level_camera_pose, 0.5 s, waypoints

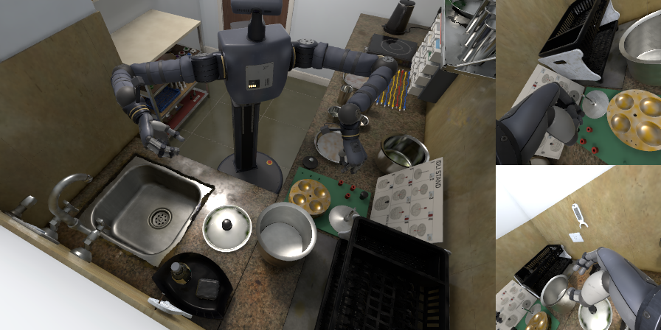R -210 579 492, 89 43 -17, -17 -4 -98, 35, tips 15 22 124, 24 72 125, 6 72 125, -10 41 66, -21 39 60. L 381 785 545, 0 100 -1, -34 0 94, 0, tips 21 -44 80, 17 -47 124, 6 -44 75, -10 -40 66, -22 -39 60. Base. Camera 1028, 1 81 59, 100 -1 0
R448645373589543483483496402035t500500500i500500500m500500500r500500500l500500500 L595696386500600499466500594000t500500500i500500500m500500500r500500500l500500500 B500500500

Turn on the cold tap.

R414663369578512438438495421035l501500501 Li500499501m500500499
